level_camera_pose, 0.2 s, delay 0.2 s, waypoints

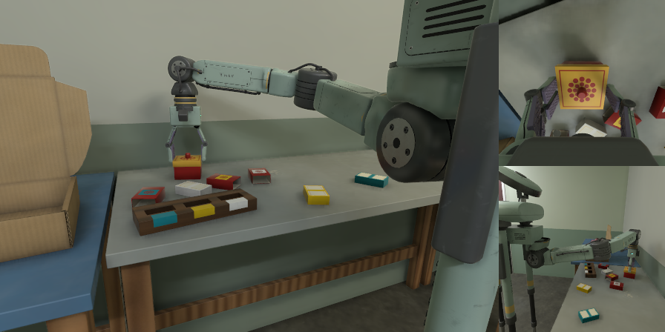R -183 183 834, 0 100 0, 99 0 11, 79. Base. Camera 245, 0 25 97, 100 -1 0
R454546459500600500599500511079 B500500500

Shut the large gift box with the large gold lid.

R455547459500600499599500511077
